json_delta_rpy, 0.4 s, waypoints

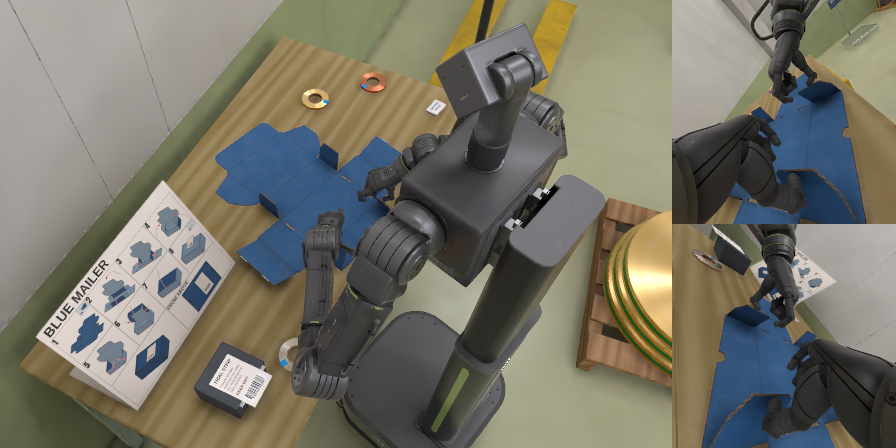R 335 -83 64, 11 17 -98, 56 80 20, 27, tips 15 13 90, 13 69 91, 5 37 63, -8 34 55, -18 33 50. L 337 59 63, 11 -17 -98, -54 82 -20, 27, tips 16 -13 90, 13 -69 91, 5 -36 63, -9 -34 56, -18 -33 50. Base. Camera -200 662 1328, 37 -41 -83, -74 -68 1

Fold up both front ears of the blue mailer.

{"right": {"position": {"x": 8.2, "y": 26.5, "z": -40.0}, "rotation": {"roll": 0.0, "pitch": -0.5, "yaw": -25.0}, "grip": 0.38, "thumb": {"thumb_x": -1.0, "thumb_y": -4.2, "thumb_z": 0.4}, "index": {"index_x": 0.0, "index_y": 0.1, "index_z": 0.0}, "middle": {"middle_x": 0.2, "middle_y": 0.4, "middle_z": 0.0}, "ring": {"ring_x": -0.1, "ring_y": -0.1, "ring_z": 0.0}, "little": {"little_x": 0.1, "little_y": 0.0, "little_z": 0.4}}, "left": {"position": {"x": 7.4, "y": -25.8, "z": -40.0}, "rotation": {"roll": -0.1, "pitch": -0.3, "yaw": 25.1}, "grip": 0.38, "thumb": {"thumb_x": -2.1, "thumb_y": 4.0, "thumb_z": 0.3}, "middle": {"middle_x": 0.2, "middle_y": -0.4, "middle_z": 0.0}, "ring": {"ring_x": -0.1, "ring_y": -0.1, "ring_z": -0.7}, "little": {"little_x": 0.1, "little_y": 0.1, "little_z": 0.4}}, "base": {"forward": 0.4, "left": -0.5, "turn_left": 0.0}}
